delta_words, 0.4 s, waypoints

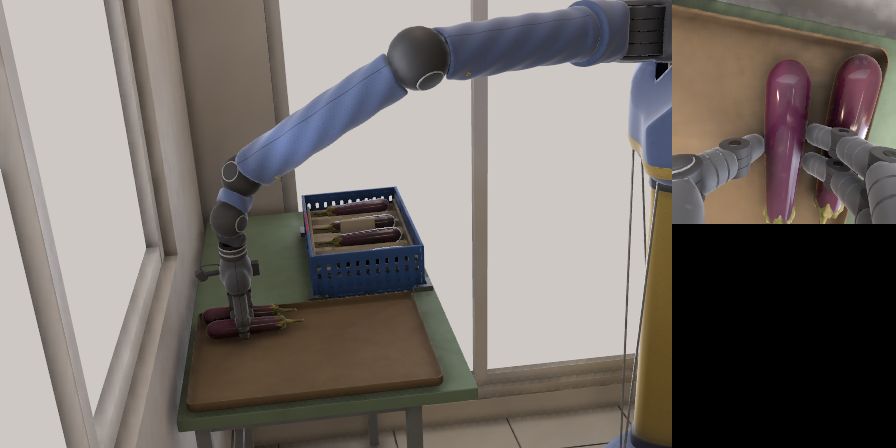R -267 878 1593, -2 99 14, -16 -14 98, 37, tips 0 -30 176, 15 30 178, -15 29 178. Base. Camera 1765, -3 38 92, 100 7 0

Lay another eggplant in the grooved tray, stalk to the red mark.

R right 0 close 19t500508498i500493499m500493499 B500500500
